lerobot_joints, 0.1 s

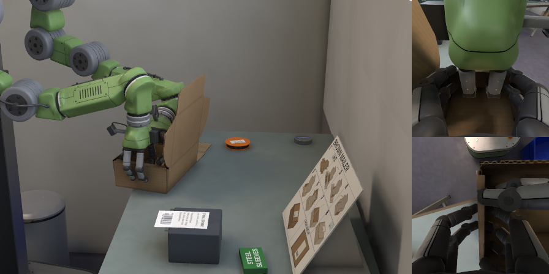R joints -10 -19 74 51 50 -134 -27, 481 -128 820, 0 0 -100, 6 100 0, 3, tips 18 -8 143, 18 11 143, -18 11 143, -18 -8 143. L joints -12 -14 81 16 89 -94 26, 484 -108 853, -5 -87 -50, -100 6 0, 88, tips 18 53 147, 18 -52 147, -18 -52 147, -18 52 147. Torso joints 664. Base. Camera 1072 -1578 1519, -25 90 -35, 96 27 0
{"right_j1.pos": -9.8, "right_j2.pos": -19.3, "right_j3.pos": 74.0, "right_j4.pos": 51.0, "right_j5.pos": 49.5, "right_j6.pos": -133.8, "right_j7.pos": -27.3, "right_grip.pos": 2, "right_thumb_x.pos": 18.2, "right_thumb_y.pos": -7.9, "right_thumb_z.pos": 143.4, "right_index_x.pos": 18.4, "right_index_y.pos": 11.0, "right_index_z.pos": 143.0, "right_middle_x.pos": -18.4, "right_middle_y.pos": 10.7, "right_middle_z.pos": 143.0, "right_ring_x.pos": -18.4, "right_ring_y.pos": -8.2, "right_ring_z.pos": 143.1, "left_j1.pos": -12.0, "left_j2.pos": -14.2, "left_j3.pos": 80.9, "left_j4.pos": 15.8, "left_j5.pos": 89.2, "left_j6.pos": -94.2, "left_j7.pos": 25.7, "left_grip.pos": 70, "left_thumb_x.pos": 18.5, "left_thumb_y.pos": 52.7, "left_thumb_z.pos": 146.8, "left_index_x.pos": 18.4, "left_index_y.pos": -51.5, "left_index_z.pos": 146.9, "left_middle_x.pos": -18.4, "left_middle_y.pos": -52.5, "left_middle_z.pos": 146.9, "left_ring_x.pos": -18.4, "left_ring_y.pos": 52.1, "left_ring_z.pos": 146.7, "t1.pos": 664.1, "forward.pos": 0.0, "left.pos": 0.0, "turn_left.pos": 0.0}

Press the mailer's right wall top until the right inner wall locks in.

{"right_j1.pos": -9.8, "right_j2.pos": -18.6, "right_j3.pos": 73.3, "right_j4.pos": 50.6, "right_j5.pos": 49.3, "right_j6.pos": -133.3, "right_j7.pos": -27.6, "right_grip.pos": 0, "right_thumb_x.pos": 18.2, "right_thumb_y.pos": 10.1, "right_thumb_z.pos": 133.4, "right_index_x.pos": 18.4, "right_index_y.pos": -14.7, "right_index_z.pos": 128.3, "right_middle_x.pos": -18.4, "right_middle_y.pos": -14.1, "right_middle_z.pos": 129.2, "right_ring_x.pos": -18.4, "right_ring_y.pos": 19.8, "right_ring_z.pos": 126.1, "left_j1.pos": -12.0, "left_j2.pos": -13.0, "left_j3.pos": 78.4, "left_j4.pos": 15.3, "left_j5.pos": 88.8, "left_j6.pos": -93.3, "left_j7.pos": 24.0, "left_grip.pos": 70, "left_thumb_x.pos": 18.1, "left_thumb_y.pos": 52.2, "left_thumb_z.pos": 146.9, "left_index_x.pos": 18.4, "left_index_y.pos": -52.2, "left_index_z.pos": 146.9, "left_middle_x.pos": -18.4, "left_middle_y.pos": -52.2, "left_middle_z.pos": 146.9, "left_ring_x.pos": -18.4, "left_ring_y.pos": 52.4, "left_ring_z.pos": 146.7, "t1.pos": 663.6, "forward.pos": 0.1, "left.pos": -0.1, "turn_left.pos": 0.0}
